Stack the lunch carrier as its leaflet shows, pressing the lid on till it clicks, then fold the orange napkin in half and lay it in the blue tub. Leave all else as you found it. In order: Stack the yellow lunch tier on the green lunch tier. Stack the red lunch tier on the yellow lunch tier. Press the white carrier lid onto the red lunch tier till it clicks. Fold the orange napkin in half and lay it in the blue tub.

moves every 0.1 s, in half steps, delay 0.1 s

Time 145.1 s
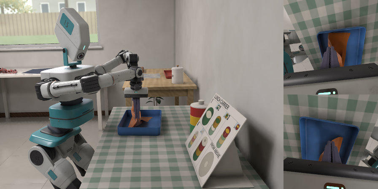C513 R489627638501600509400500507002e436565578 L483615696500599489600500493002e466551776

hold
hold
R507502499497500500500 L507508499
R514506498 L516518500
R523510496497500500500 L527526500
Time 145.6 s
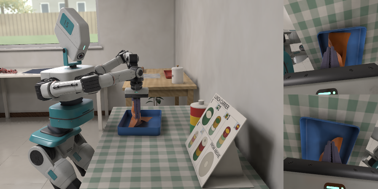C513 R490628638500600508400500507002e437565580 L484617695499599489600500493002e466552775

R529514493 L537532500
R533518492 L545538500e511504488
R536520493 L554540501
R536522493 L558542500
R536522493 L557546501
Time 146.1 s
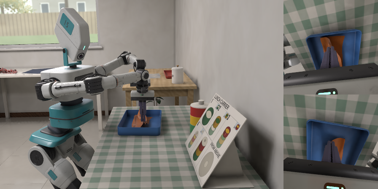C513 R499632636500600507400500507002e440568585 L497627695499599489600501493002e470555772

R532524494 L552544499
R527522495 L547540499
R519516497 L534534499
R510510496 L524524500
R504506499 L511512501
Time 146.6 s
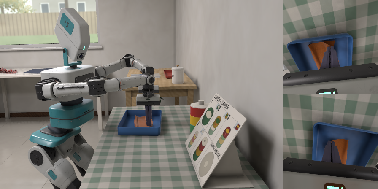C513 R506638635500600507400500507002e442571589 L508638695499599489600500493002e474558768

hold
L500500500
hold
L500502500
L502512499
R500502500 L503522497
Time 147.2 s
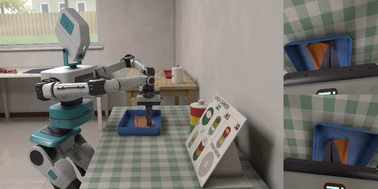C513 R506638635501600507400500507002e442571590 L508639695499599489600500493002e475559768

R500506500 L503522500
L501518502500500500520
R500502500 L500510500
hold
hold
